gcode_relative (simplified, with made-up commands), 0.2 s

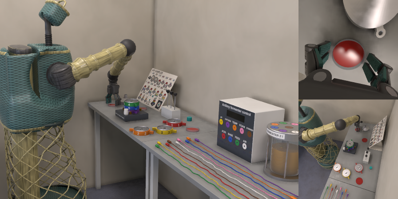R 626 311 18, 0 -1 -100, 29 -96 1, 99. Base. Camera -618 -2487 780, 48 85 -23, 87 -49 2

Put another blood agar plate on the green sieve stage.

G91 G1 X0.1 Y0.0 Z-0.3 A0.0 B0.0 C0.0 S84.0
